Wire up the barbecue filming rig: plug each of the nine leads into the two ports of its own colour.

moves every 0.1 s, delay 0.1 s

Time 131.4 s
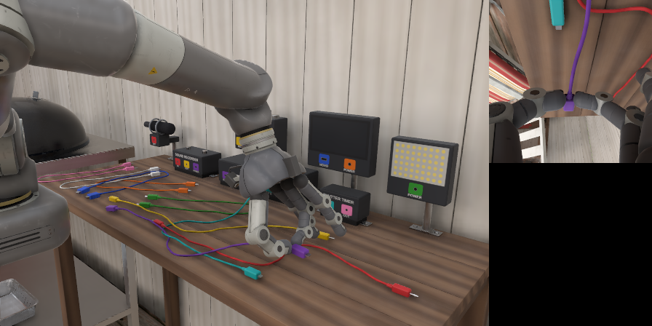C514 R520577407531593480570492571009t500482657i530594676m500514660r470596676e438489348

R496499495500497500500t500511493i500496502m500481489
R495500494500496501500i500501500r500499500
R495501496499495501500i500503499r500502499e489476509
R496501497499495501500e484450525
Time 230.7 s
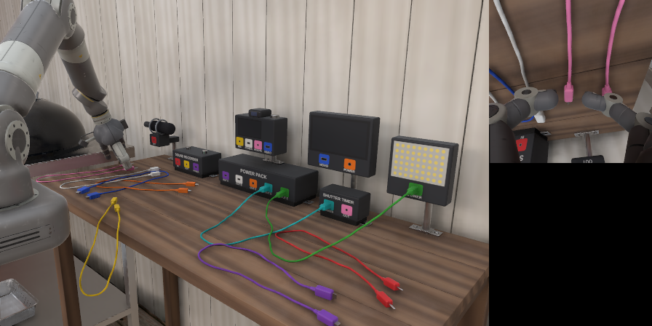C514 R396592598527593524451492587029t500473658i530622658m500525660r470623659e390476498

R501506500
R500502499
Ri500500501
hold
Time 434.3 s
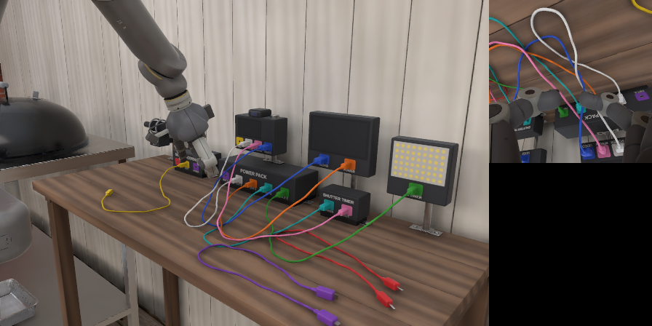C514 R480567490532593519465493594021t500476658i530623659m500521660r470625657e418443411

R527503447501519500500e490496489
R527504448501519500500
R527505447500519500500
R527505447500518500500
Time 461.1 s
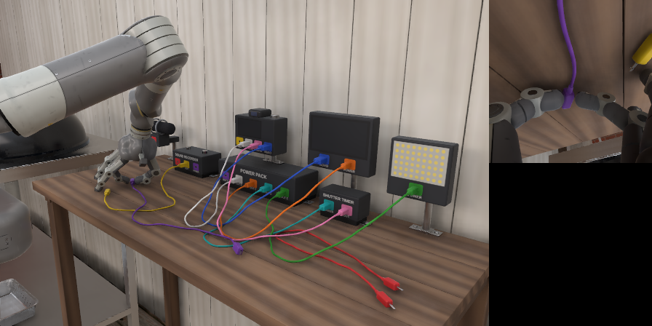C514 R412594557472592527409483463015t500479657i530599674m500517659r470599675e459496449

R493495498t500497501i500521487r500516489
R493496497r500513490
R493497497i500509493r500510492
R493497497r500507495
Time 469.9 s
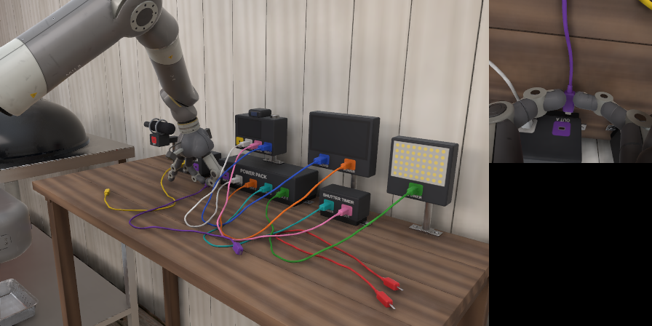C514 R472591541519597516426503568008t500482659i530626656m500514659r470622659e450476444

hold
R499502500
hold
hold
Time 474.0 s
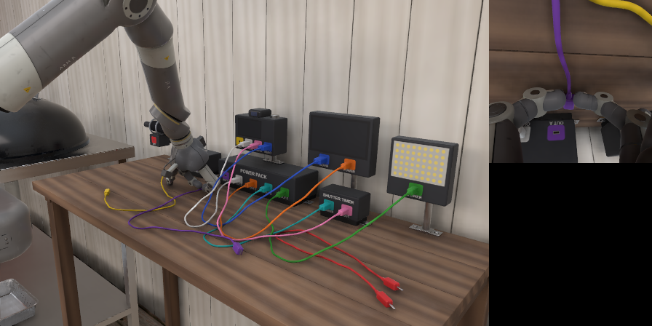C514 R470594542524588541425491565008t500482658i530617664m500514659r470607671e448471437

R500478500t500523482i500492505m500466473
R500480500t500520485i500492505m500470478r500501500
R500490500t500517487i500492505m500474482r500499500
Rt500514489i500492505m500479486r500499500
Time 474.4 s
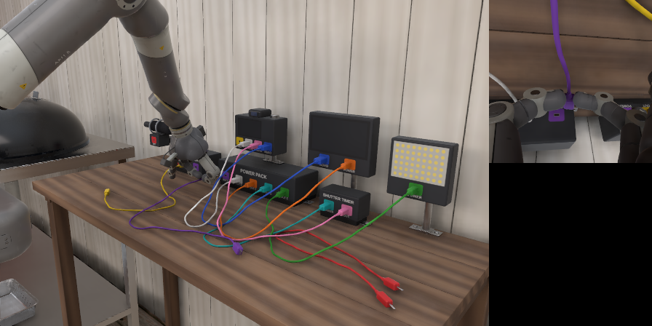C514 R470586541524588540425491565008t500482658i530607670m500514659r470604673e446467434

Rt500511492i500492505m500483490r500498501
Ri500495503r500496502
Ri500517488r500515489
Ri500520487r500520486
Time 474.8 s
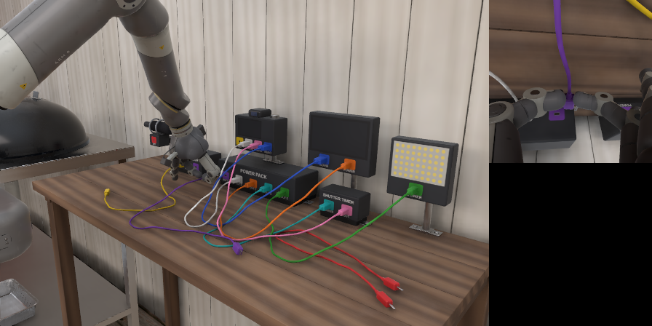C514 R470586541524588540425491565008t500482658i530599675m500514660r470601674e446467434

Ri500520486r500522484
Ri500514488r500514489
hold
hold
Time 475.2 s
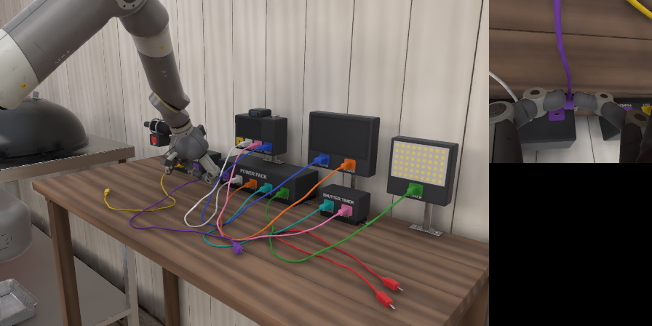C514 R470586542524588540425491565008t500482658i530622659m500514660r470625657e446467434

hold
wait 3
R507502497498504496500
R513504495495506492500e489496516
R509502497496504493500
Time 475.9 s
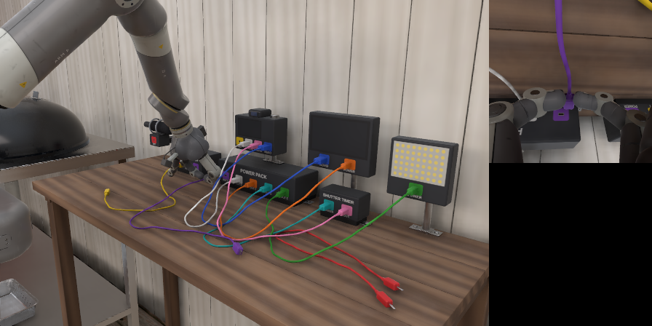C514 R472587540529588537427495568008t500482658i530621660m500514660r470626656e444466436

R504500499
hold
hold
R501501500498500502500
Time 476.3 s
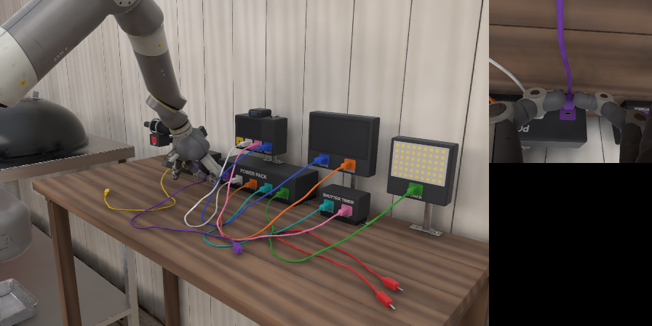C514 R474587540534588535428500570008t500482658i530621660m500514660r470626656e443466439

R501502500496499504500
R502502501495499505500
R501501502495499506500
R500501501
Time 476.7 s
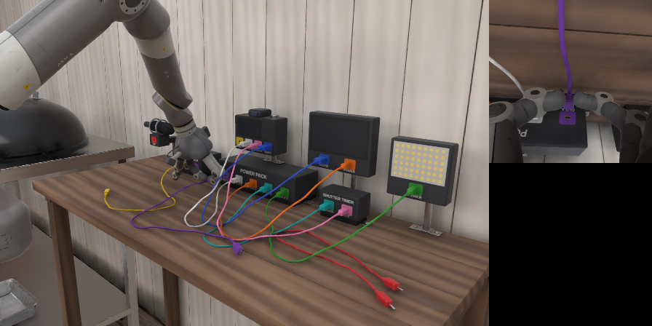C514 R474588540528591530427500569008t500482658i530621660m500514660r470626656e445468439

hold
hold
hold
R500499499502500498500
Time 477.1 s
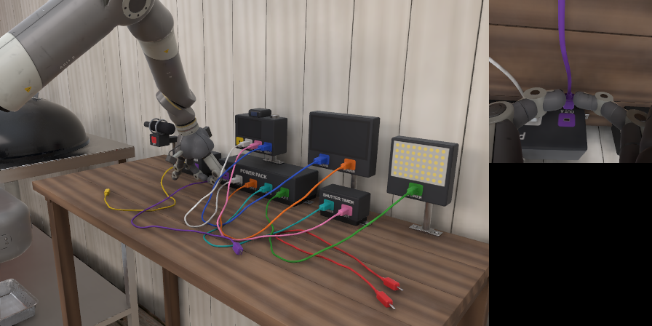C514 R474588540526592528427499569008t500482658i530621660m500514660r470626656e447470439

R500498499504501495500
R499498499505501494500
R499498499505501495500
R499499499
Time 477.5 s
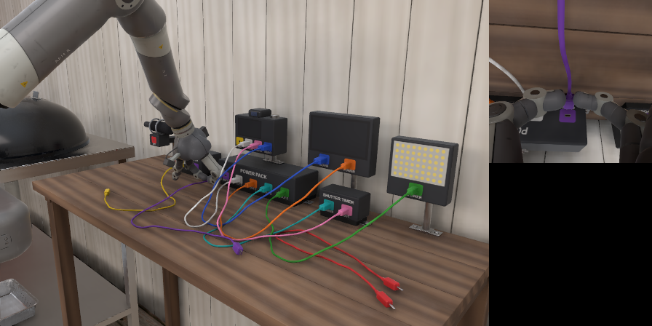C514 R474588540532589533428500569008t500482658i530621660m500514660r470626656e443467439

hold
hold
hold
R501500500498500502500
R501501501495499505500
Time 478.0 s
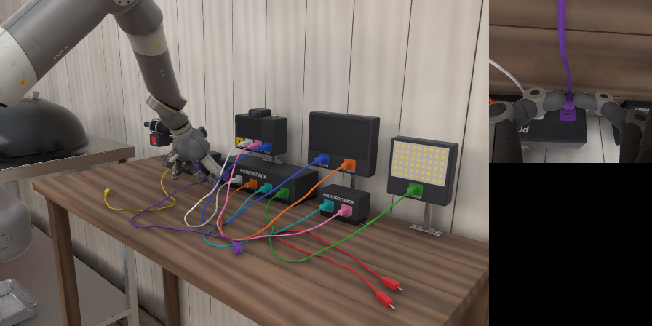C514 R474588540534588535428500570008t500482658i530621660m500514660r470626656e442465439

R501502502494498506500
R501501501495498506500
R500500500497499504500
hold
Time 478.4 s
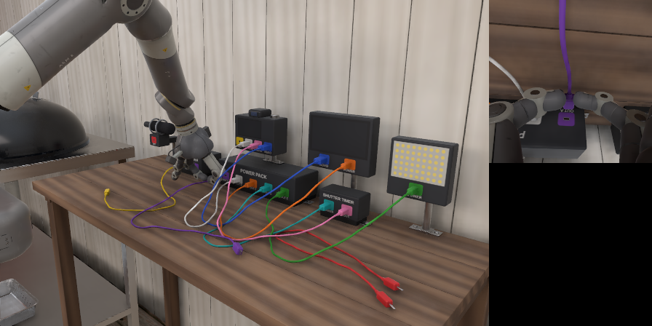C514 R474588540526592528427500568008t500482658i530621660m500514660r470626656e446470439

hold
hold
R506499505505502494500
R510498510509503490500
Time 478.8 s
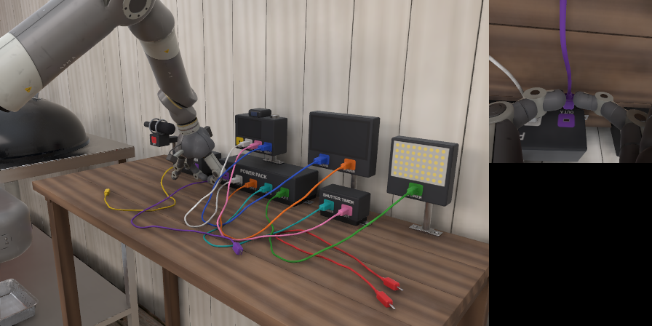C514 R474588540524593528427499568008t500482658i530621660m500514660r470626656e447470439

R507498510507502493500
R507499508
R506500505
R503500504
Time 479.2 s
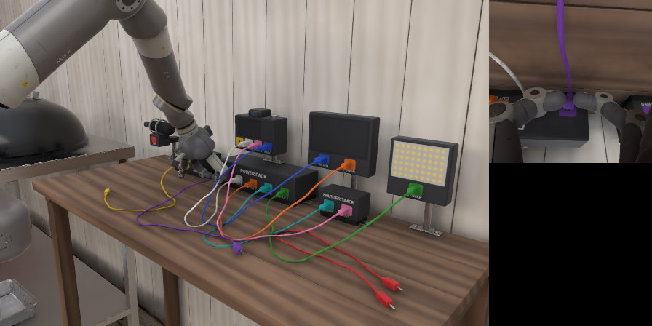C514 R478588544534587535429500570008t500482658i530621660m500514660r470626656e443468442

R501499502
hold
hold
hold
R501500500
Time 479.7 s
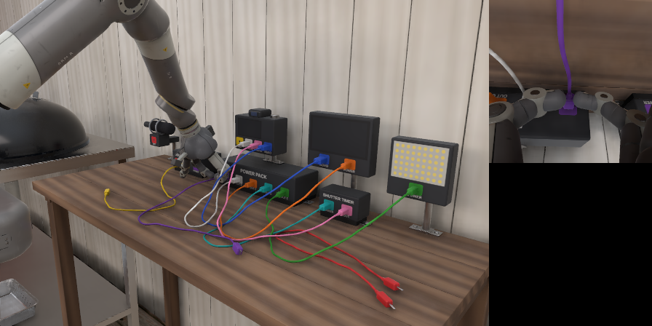C514 R479588545534587535429500570008t500482658i530621660m500514660r470626656e443469443

hold
R502500501
R502500502
R503500503
R503500503
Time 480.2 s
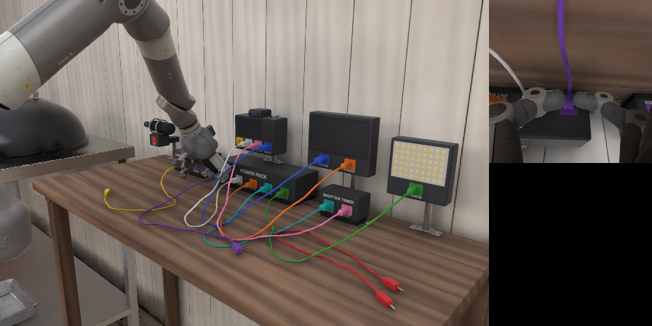C514 R480588546534587535429500570008t500482658i530621660m500514660r470626656e444469443

hold
hold
R501499501
R500499499
hold
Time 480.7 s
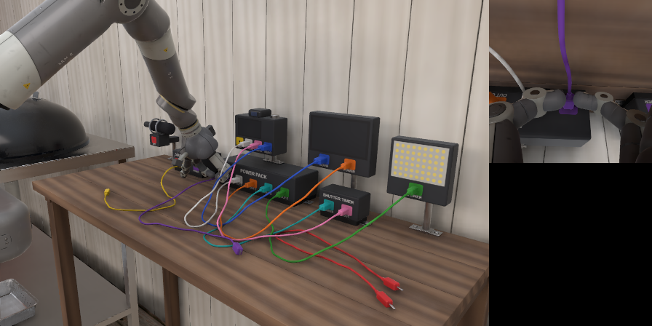C514 R480587546534587535429500570008t500482658i530621660m500514660r470626656e444469443

R501500501
R502500502
R503499503
hold
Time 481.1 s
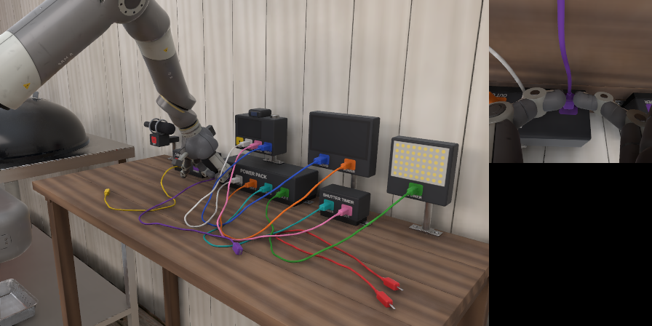C514 R480588546534587535429500570008t500482658i530621660m500514660r470626656e444469443

hold
hold
R503500502
R503500502500499500500
hold
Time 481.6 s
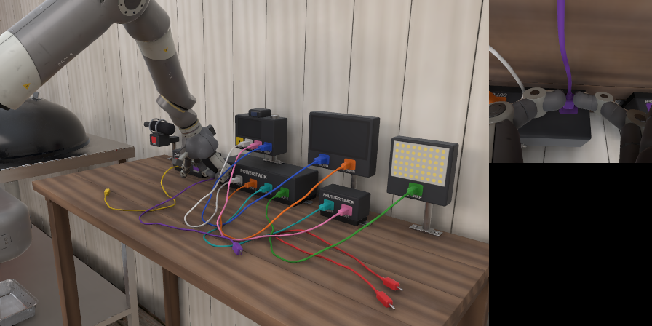C514 R480587546534587535429500570008t500482658i530621660m500514660r470626656e444469443

R503500502
R502500503
hold
hold
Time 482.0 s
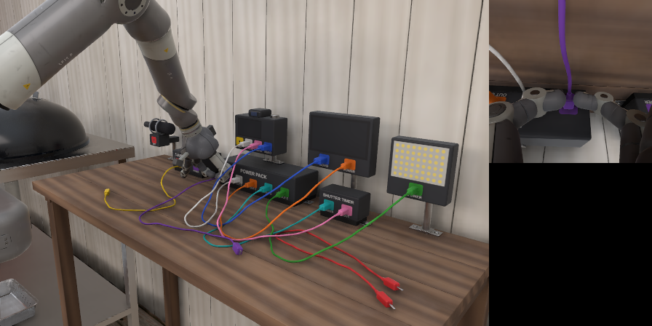C514 R480588546534587535428500570008t500482658i530621660m500514660r470626656e444469443

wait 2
R503500504
R504500504
R504500504
R503501503500499500500
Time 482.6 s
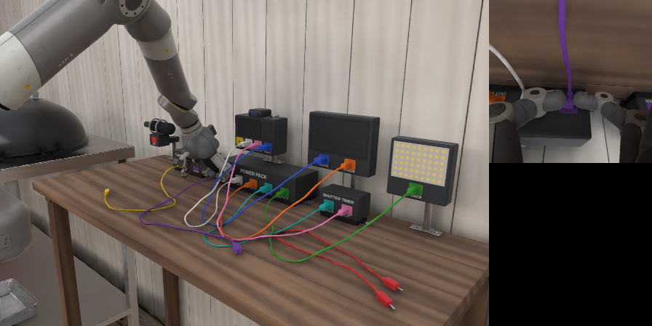C514 R480587546534587535428500570009t500482657i530621660m500514660r470626656e444469443

R503501503
hold
hold
hold
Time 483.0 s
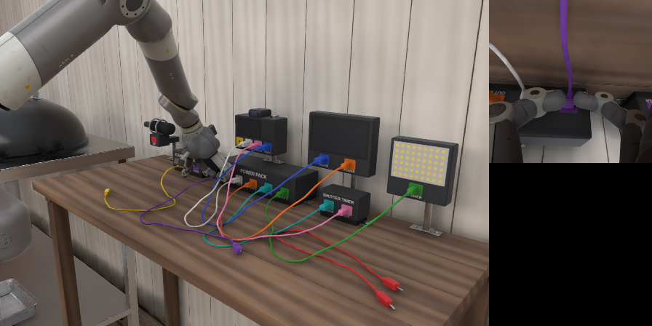C514 R481587547534587535428500569009t500482657i530621660m500514660r470626656e444470443

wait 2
R502501503501500501500
R503501503
R503501503501500501500
R503502504
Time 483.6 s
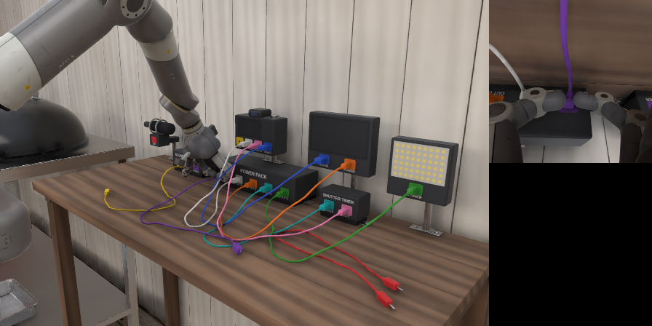C514 R481587547533587536428499569009t500482657i530621660m500514660r470626656e445470443

hold
R503501503
hold
R502501503
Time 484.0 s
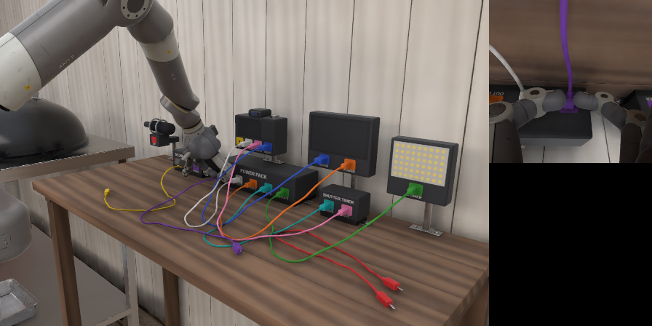C514 R481588547533587536428498569009t500482657i530621660m500514660r470626656e445470443

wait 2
R501500502t500506497i500503497m500491495
R500500500t500500501i500501500m500499500
R497498497t500498500m500501500
R492494492t500497500i500501499m500503500
R486479485i500499501
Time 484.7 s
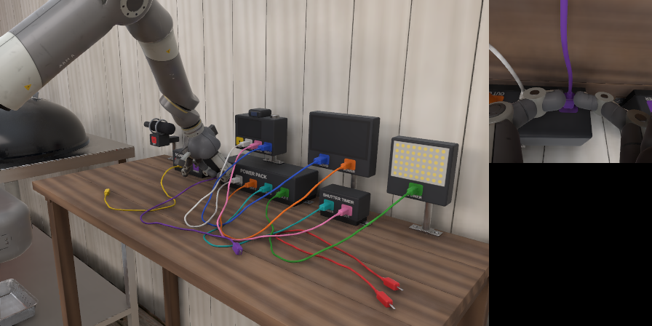C514 R481587547533587537428498569009t500482657i530620661m500514660r470626656e445469442

R482463481t500499500i500502498m500503500r500499500
R482453485i500503498e481474473
R483453492i500504497
R472468496499499501500
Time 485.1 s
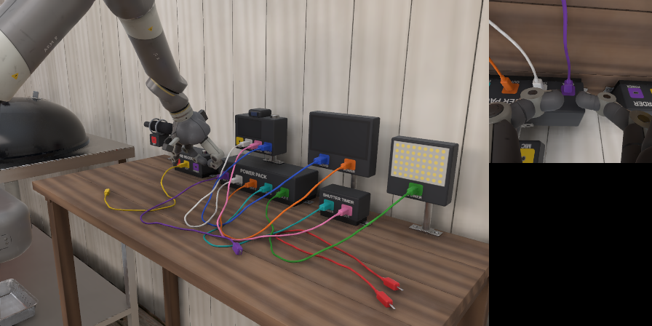C514 R474573540533587537428498569014t500479657i530622660m500517660r470622659e437459433

R456486496499497501500i500501499r500503497
R448501495499493501500r500503497
R447510494499487502500i500502498r500503497
R448514494498481503500r500503497e504500492
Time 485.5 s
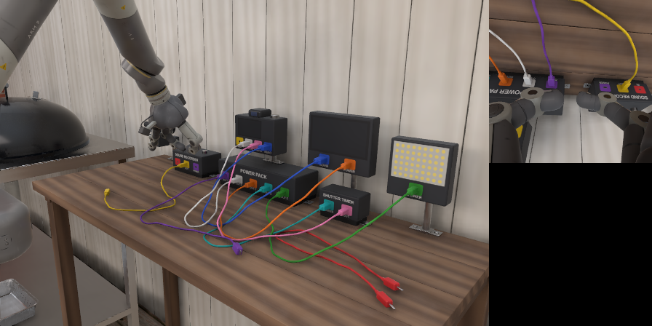C514 R459564539531587537425498566015t500480657i530623659m500518660r470619662e428451429

R448514494497477504500r500506494e514506491
R448514494497474504500
R448514494497473504500
R448514494496473504500
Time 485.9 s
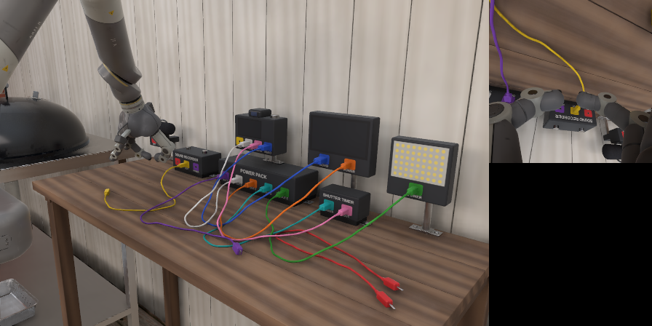C514 R433571536513590542407496537015t500480657i530622659m500518660r470618663e430452426

R448514494496474503500
R448516494496474503500
R452517495496476503500
R471520497498485502500
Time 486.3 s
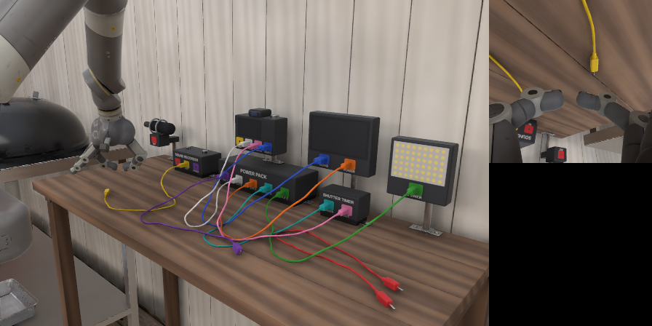C514 R409578533493592538400494497015t500480657i530622659m500518660r470619662e439459429

R489521499499494501500
R498514500
hold
hold
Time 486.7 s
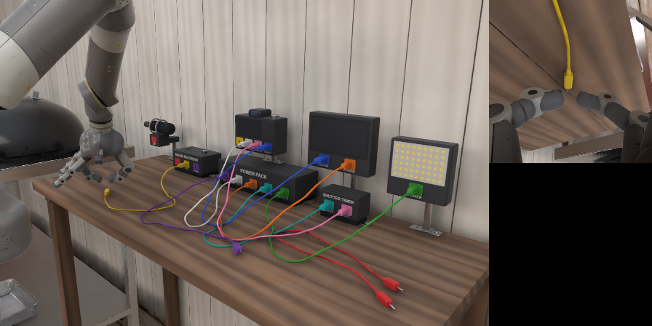C514 R401586532487593534402492483015t500480657i530622659m500518660r470619662e443465435

hold
R499508499t500497500m500503500e502503504
R499516498e502505508
R499518498e501505510
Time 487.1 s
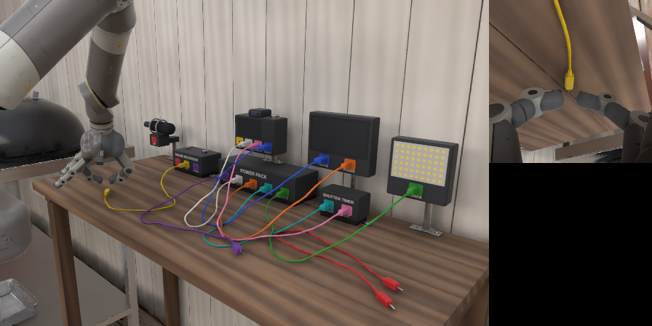C514 R401587532487593534402492483015t500479657i530622659m500518660r470619662e443465435

R499517498
R499513499
R500509500
hold
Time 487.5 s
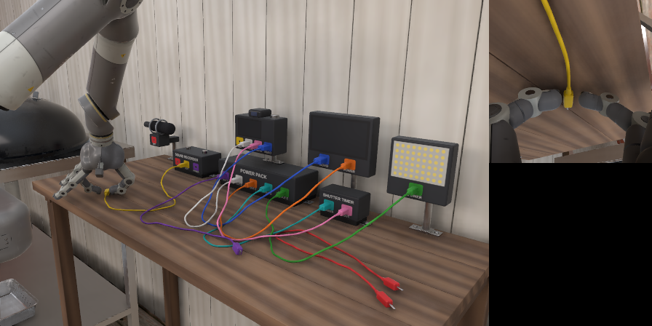C514 R400594532486593534402492483020t500477657i530622659m500521660r470619662e444467440

Rt500500501
hold
R500501500t500500502
Rt500504501i500502498m500496500
Rm500495500
Rt500504500
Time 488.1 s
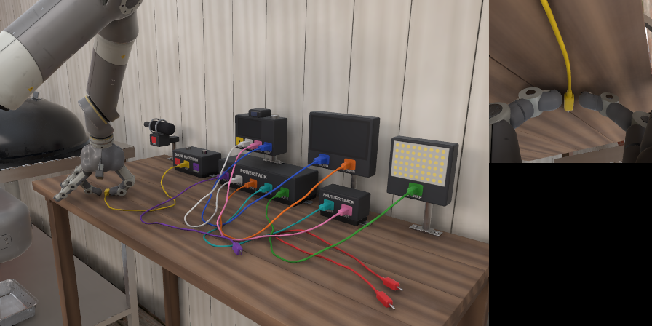C514 R400595532487593534402492483019t500478657i530622659m500520660r470619662e443467440

Rt500503501m500495500
Rt500503501m500495500
Rt500499501m500500501
Rt500507495i500501499m500486491r500504497
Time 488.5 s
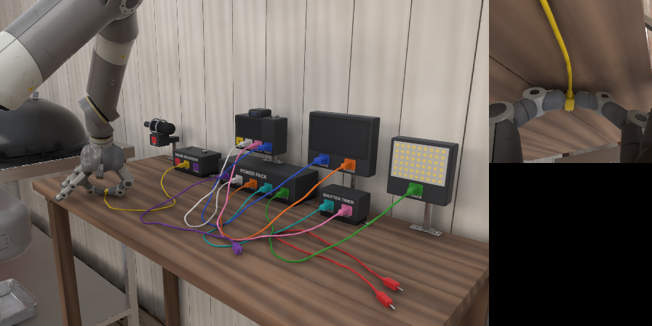C514 R400595532487593534402492483010t500482658i530621660m500515661r470619662e443467440

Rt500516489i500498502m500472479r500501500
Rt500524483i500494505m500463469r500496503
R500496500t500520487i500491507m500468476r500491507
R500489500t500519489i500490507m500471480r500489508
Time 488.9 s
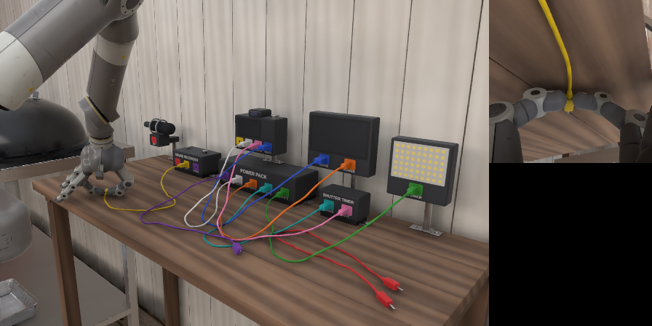C514 R400595532487593534402492483006t500483656i530618663m500513659r470616664e443467440

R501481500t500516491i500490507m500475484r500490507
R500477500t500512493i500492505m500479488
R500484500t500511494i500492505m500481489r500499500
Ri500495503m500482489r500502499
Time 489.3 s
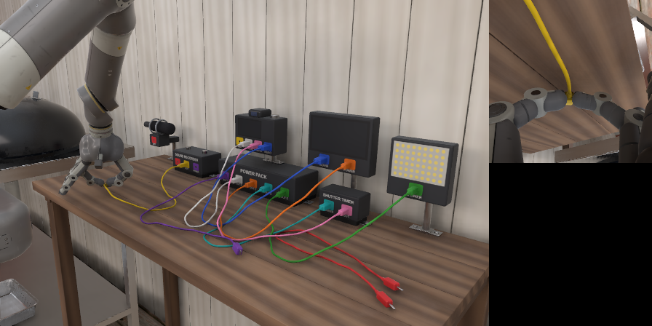C514 R400587532487593534402492483006t500483657i530606671m500512660r470604673e443465436

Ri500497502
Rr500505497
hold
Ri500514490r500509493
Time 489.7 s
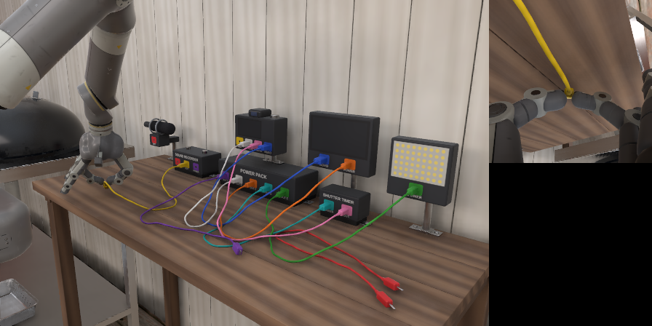C514 R400587532487593534402492483006t500483657i530602674m500512660r470605672e443465435

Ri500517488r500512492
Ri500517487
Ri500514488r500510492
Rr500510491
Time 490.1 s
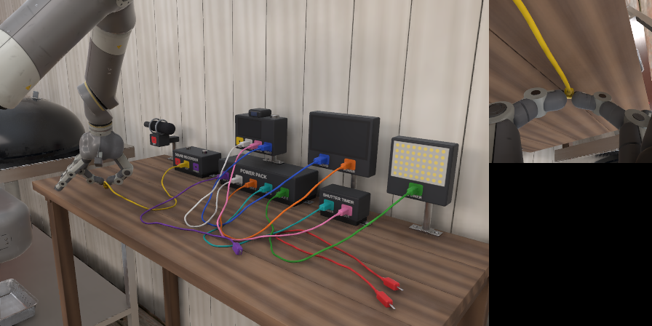C514 R400587532486593534402492483006t500483657i530619662m500512660r470614666e443465435

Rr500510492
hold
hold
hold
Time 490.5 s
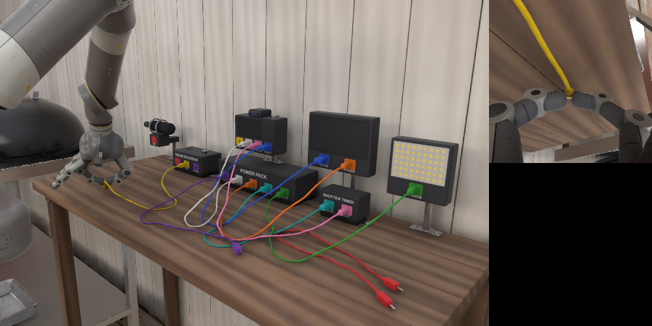C514 R400587532486593534402492483006t500483657i530626655m500512660r470620661e443465435

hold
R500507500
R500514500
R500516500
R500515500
